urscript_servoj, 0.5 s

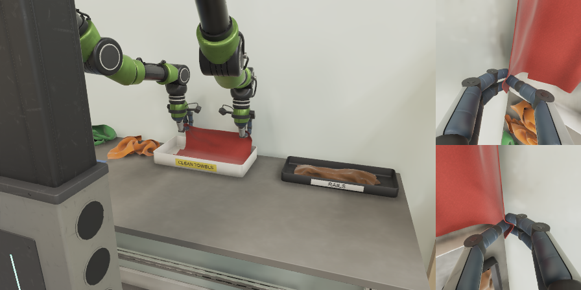R joints -9 36 41 0 -80 5, 726 -124 105, 59 4 -81, 80 6 59, 0, tips 0 -6 146, 12 4 147, -12 6 147. L joints -12 32 47 1 -82 15, 709 112 104, 59 4 -80, -80 -6 -59, 0, tips 0 4 143, 12 -7 145, -12 -5 145. Torso joints 835. Base. Camera -507 -501 566, 86 34 -37, 37 -93 0
servoj([-0.1597, 0.6260, 0.7103, 0.0034, -1.3974, 0.0823]) # right
rq_move(255) # right
set_thumb([0.000, -0.006, 0.146]) # right
set_index([0.012, 0.004, 0.147]) # right
set_middle([-0.012, 0.006, 0.147]) # right
servoj([-0.2021, 0.5608, 0.8196, 0.0205, -1.4357, 0.2665]) # left
rq_move(255) # left
set_thumb([0.000, 0.004, 0.143]) # left
set_index([0.012, -0.007, 0.145]) # left
set_middle([-0.012, -0.005, 0.145]) # left
set_torso([0.835])
set_base([0.000, 0.000, 0.0000])

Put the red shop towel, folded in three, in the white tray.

servoj([-0.1574, 0.6596, 0.6125, 0.0102, -1.3641, 0.0780]) # right
set_thumb([0.000, 0.011, 0.137]) # right
set_index([0.012, -0.010, 0.140]) # right
set_middle([-0.012, -0.008, 0.141]) # right
servoj([-0.2023, 0.5837, 0.7451, 0.0258, -1.4142, 0.2651]) # left
set_thumb([0.000, -0.005, 0.138]) # left
set_index([0.012, 0.001, 0.142]) # left
set_middle([-0.012, 0.003, 0.142]) # left
set_base([0.000, 0.000, 0.0002])
